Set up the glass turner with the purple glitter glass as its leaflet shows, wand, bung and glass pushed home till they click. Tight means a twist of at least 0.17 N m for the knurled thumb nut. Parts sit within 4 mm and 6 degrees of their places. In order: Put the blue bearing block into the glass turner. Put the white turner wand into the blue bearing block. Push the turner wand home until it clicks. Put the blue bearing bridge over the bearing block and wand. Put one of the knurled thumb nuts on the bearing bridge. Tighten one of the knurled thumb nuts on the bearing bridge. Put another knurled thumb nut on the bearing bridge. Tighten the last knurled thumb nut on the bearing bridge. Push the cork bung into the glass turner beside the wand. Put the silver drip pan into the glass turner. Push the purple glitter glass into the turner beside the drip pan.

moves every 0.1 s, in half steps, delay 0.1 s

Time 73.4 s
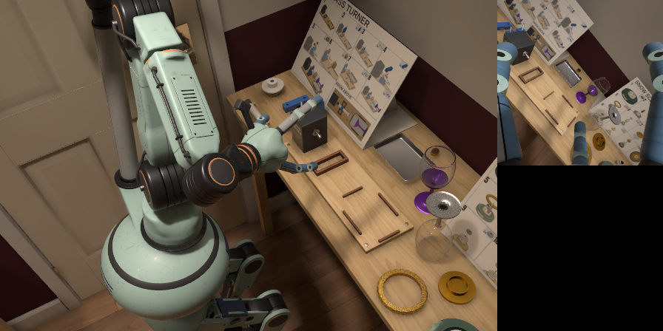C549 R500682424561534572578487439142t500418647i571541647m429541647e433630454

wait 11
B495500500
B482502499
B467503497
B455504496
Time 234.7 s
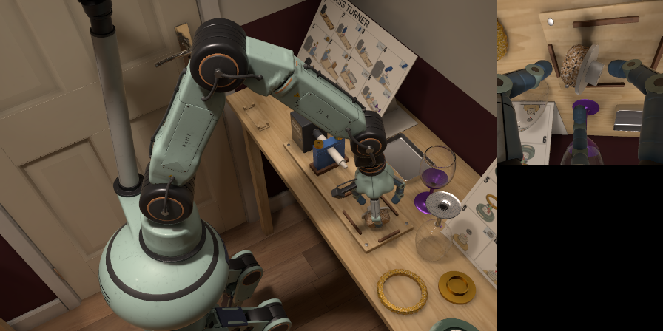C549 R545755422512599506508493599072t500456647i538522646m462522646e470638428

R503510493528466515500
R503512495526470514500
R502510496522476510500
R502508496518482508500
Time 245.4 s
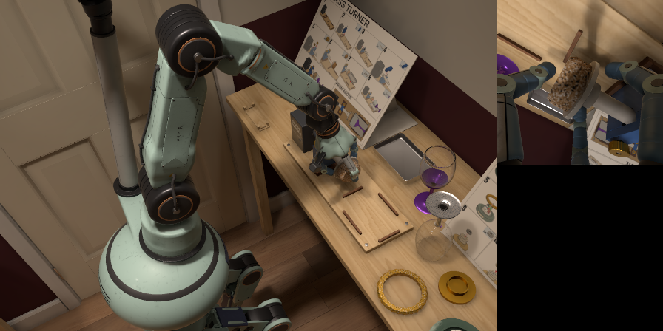C549 R530754455529596498462514591064t500460647i535520646m465520646e454632435

R479440493498502499500
R466424489
R448410483497506501500
R435402479497510501500t500506500i495497500m505497500
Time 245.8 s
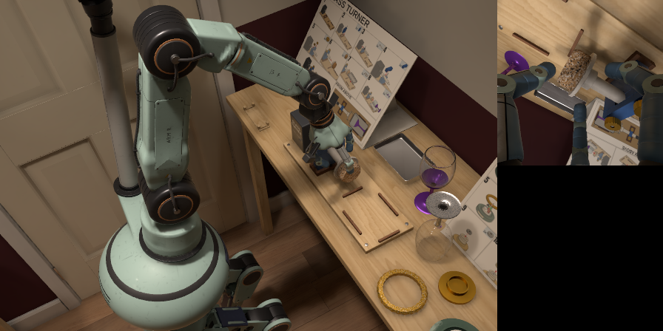C549 R522737452529595496464515592064t500460647i535520646m465520646e438627429

R435396479497512501500t500512500i490494500m510494500
R439388480497512503500t500512500m510494500
R448388483492510507500t500513500i490494500m510494500
R464394488486504511500t500513500i490494500m510494500
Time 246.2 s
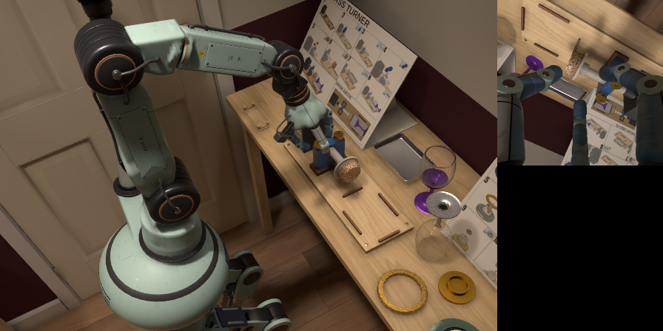C549 R510716448529596492471517594043t500472647i526515646m474515646e417627419

R501436503477492520500t500506500i490494500m510494500
R536484517469482530500t500505500i496498500m504498500
R566536528468474531500i496497500m504498500
R582574538472470527500t500506498i495497498m505497498
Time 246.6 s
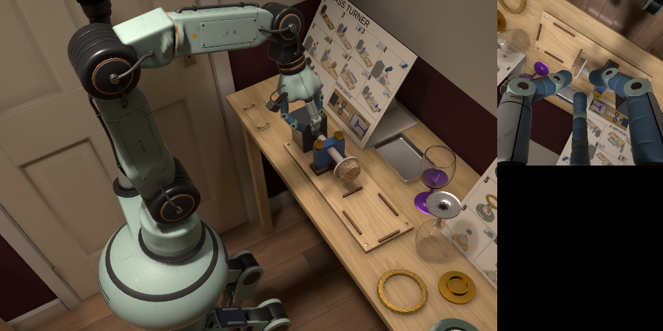C549 R512706449514596477460527587023t500481647i517510646m483510647e433627426

R584590539480470519500t500501500i498498500m502499500
R583592540487472514500t500505498i494497497m506497497
R586592542491474509500t500498501i501500501m499501501
R587590545496476505500i501501501
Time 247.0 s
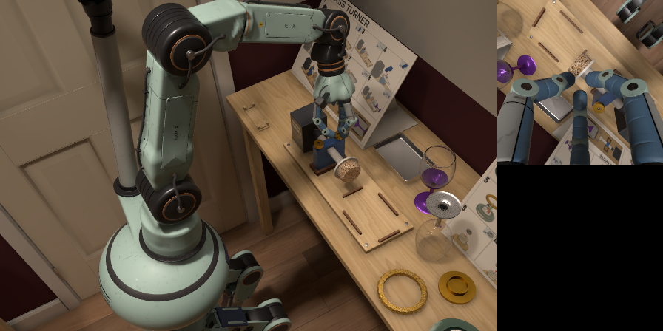C549 R530724457506594466438531572013t500486646i513507645m488507645e459634441

R587590545499476502500
R587586545500476500500t500499500
R585578546501478498500
R581572544503482495500
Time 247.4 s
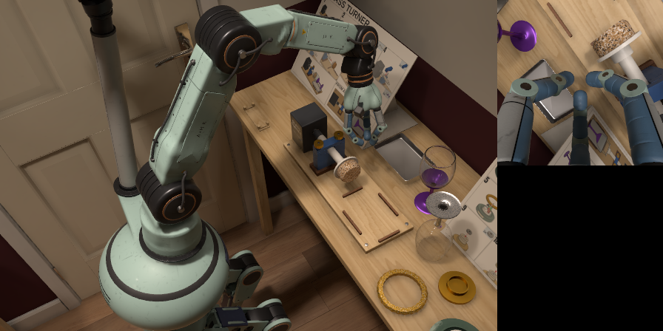C549 R549742466509593465426530560018t500483647i514508646m485509647e477648451

R560558532503486495500
R536542517502492496500
R517532506502496496500
R507526499
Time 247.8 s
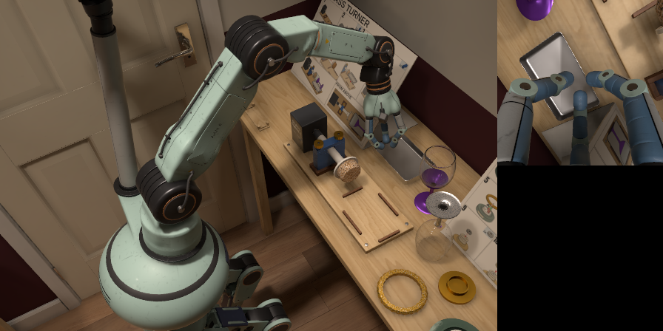C549 R560754472514593467422531554018t500483646i514508646m485509647e485656455

R501514498
R500504500
hold
hold
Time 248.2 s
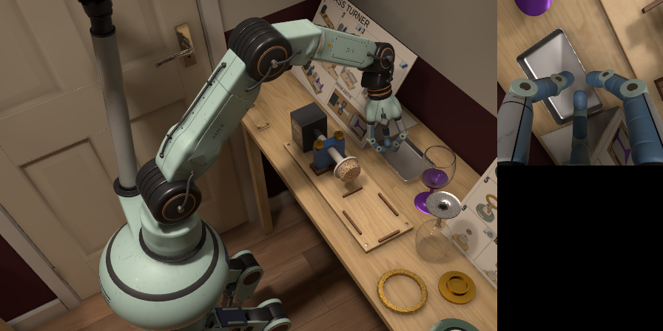C549 R561756472515593467422531554018t500483646i514508646m485509647e485656456

R503514499
R503530497502498501500
R504542495
R503546493502498501500
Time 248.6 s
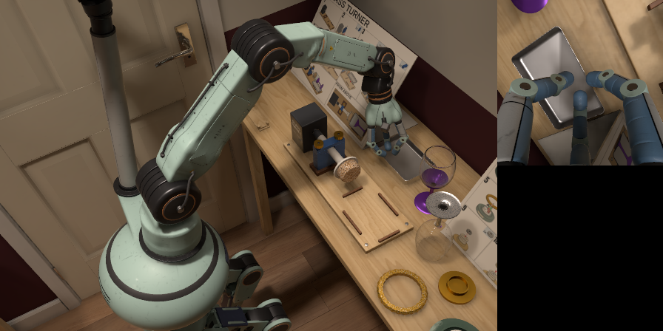C549 R561762472515594468421531554018t500483646i514508646m485509647e487658456

R503542493
R503534495
R502524496
R501512498
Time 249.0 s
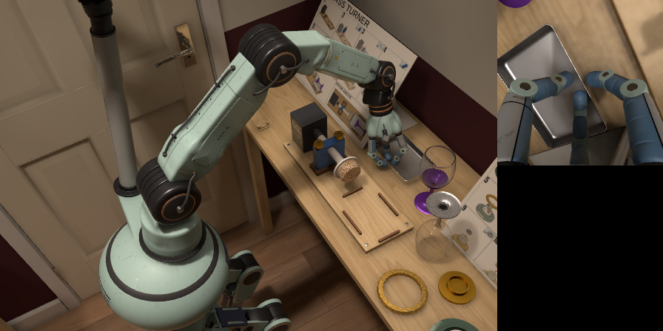C549 R562770470515594469421530553017t500483646i514508646m486508646e490661457

hold
hold
Rt500505500i496498500m503499501
hold
Rt500505500i496497500m503498501
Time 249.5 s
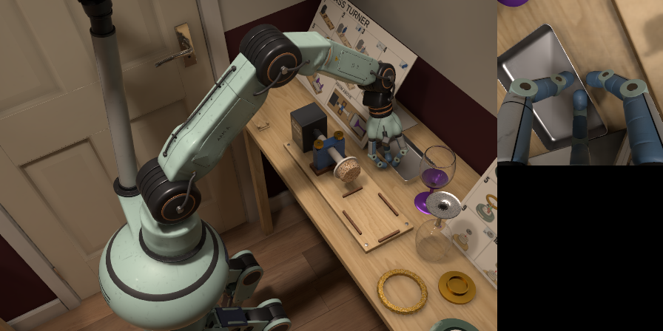C549 R562770470515594469421530553011t500487647i512507647m489506646e490661457

Rt500505500i496497500m503498501
Rt500505500i496497500m503498500
Rt500505500i499500500m504498500
Rt500506499m500501500
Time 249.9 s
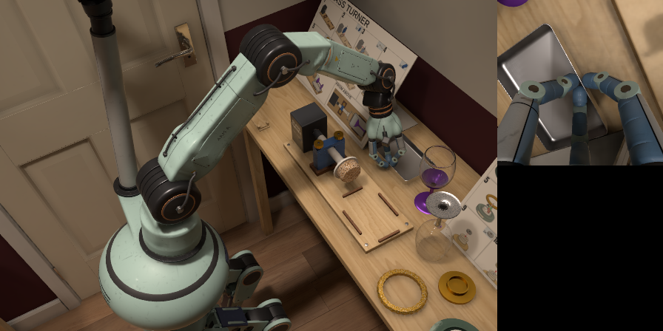C549 R562770470515594469421530553004t500490647i510505647m491504647e490661457

Rt500505497i492496496m506497497
Rt500512493i482489489m515492490
Rt500518487i474484480m524486481
Rt500517489i476486482m522488483
Rt500513492i481488487m517491488
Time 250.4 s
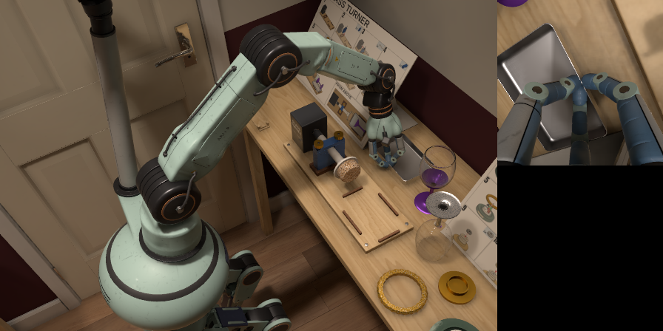C549 R562770470515594469421530553000t500494646i508505646m494503645e490662457

hold
hold
R500486500
R500468500
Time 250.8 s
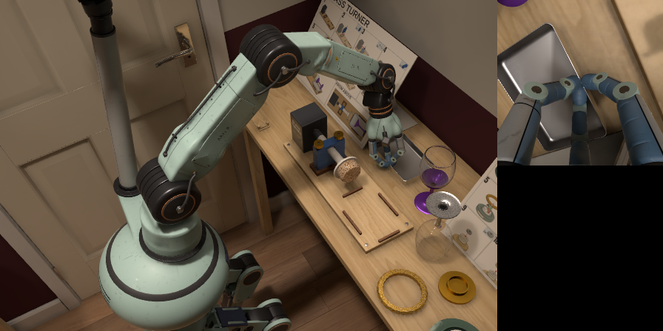C549 R562770470515594469421530553000t500493646i509505646m494503645e490661457

R500446500
R501430498
R501416498501500498500
R500402496501502498500
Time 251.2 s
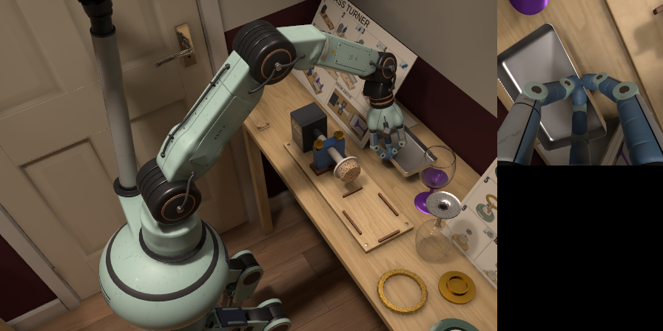C549 R562757470515594469421530553000t500493646i509505646m494503645e485655454

R493392486501504494500i480488486m518491488
R485388475502506490500t500516490i477486483m520489485
R475392464502508490500t500518489i475485481m522488483
R466396455502508490500t500518488i474484479m523488481
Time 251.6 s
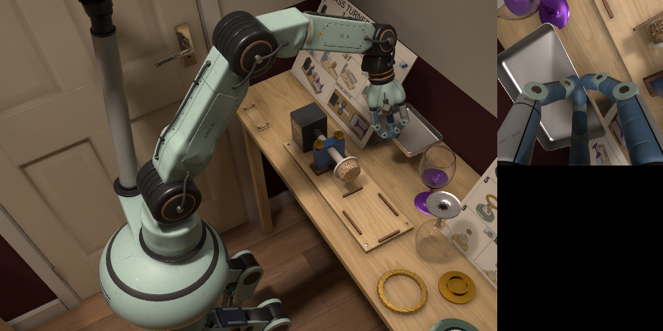C549 R559733466519593470425534556000t500493646i508505646m494502645e473643447

R453404445501510489500
R443414436501512489500
R436428429500512491500t500519488m523488482
R435444421500510491500
